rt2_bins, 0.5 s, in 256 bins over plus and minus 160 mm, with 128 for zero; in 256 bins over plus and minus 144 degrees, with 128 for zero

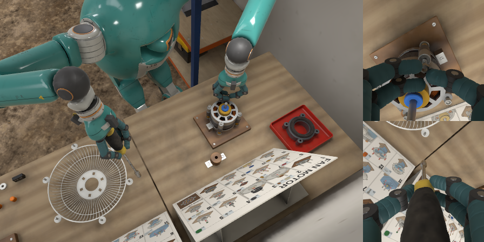R 438 -371 261, 35 0 -94, -52 83 -19, 15, tips 0 -17 145, 12 15 146, -12 16 146. L 476 41 122, 0 -1 -100, 72 69 -1, 1, tips 0 11 130, 12 -9 131, -12 -5 130. Base. Camera 762 -419 930, -36 30 -88, 68 73 -3

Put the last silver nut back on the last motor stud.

0 128 128 128 128 128 128 254 128 128 128 128 128 128 128 128 128 128 128 116 128 128 128 255 128 128 128 128 128 128 128 128 128 128 128 128
